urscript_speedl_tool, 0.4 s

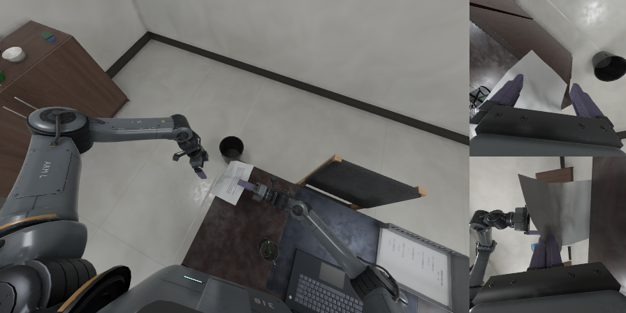R 29 746 154, -89 14 42, 13 99 -6, 6. L -154 762 234, 17 95 -25, -1 26 97, 94. Base. Head 15 69. Camera 1657, 0 93 36, 100 0 0

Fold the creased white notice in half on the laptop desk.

speedl(in_tool([0.000, -0.098, -0.030, 0.24, 0.00, 0.01]), a=5) # right
rq_move(255) # right
speedl(in_tool([-0.025, -0.025, -0.047, 0.27, -0.27, -0.56]), a=5) # left
rq_move(1) # left
set_base([0.000, 0.000, 0.000])
set_head([0.00, 0.00])
